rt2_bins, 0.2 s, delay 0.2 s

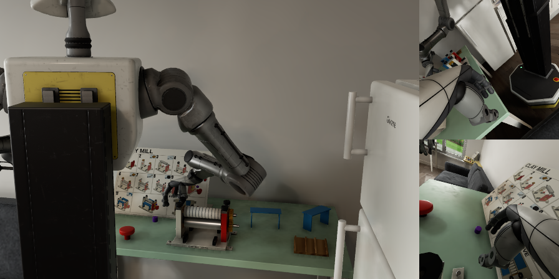R 570 -207 74, -12 23 -97, 63 77 11, 56, tips 13 15 134, 26 87 135, 7 86 135, -11 44 71. L 402 268 132, 0 0 -100, 34 94 0, 36, tips 14 -25 134, 26 -77 136, 6 -77 135, -11 -43 71. Base. Camera -1052 -299 707, 98 -3 -21, -3 -100 1

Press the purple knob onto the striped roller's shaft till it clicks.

0 132 149 122 112 118 142 118 128 128 128 128 128 128 128 128 128 128 128 128 128 128 128 128 128 128 167 128 128 128 128 128 128 128 128 128 128 128 128 128 128 128
